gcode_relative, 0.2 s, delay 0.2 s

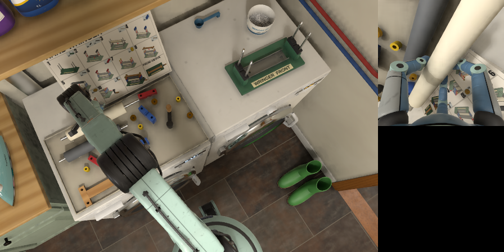R 595 128 80, 9 0 -100, 100 -2 9, 37, tips 0 -32 146, 17 17 143, -16 17 143. Base. Camera 120 -4 1125, 25 -15 -96, -51 -86 0

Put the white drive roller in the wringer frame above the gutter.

G91 G1 X-13.5 Y-40.5 Z21.3 A0.0 B0.1 C-0.2 S23.1
M100 (thumb) 0.0 -2.2 1.3
M100 (index) 1.9 1.1 1.4
M100 (middle) -2.3 1.1 1.4
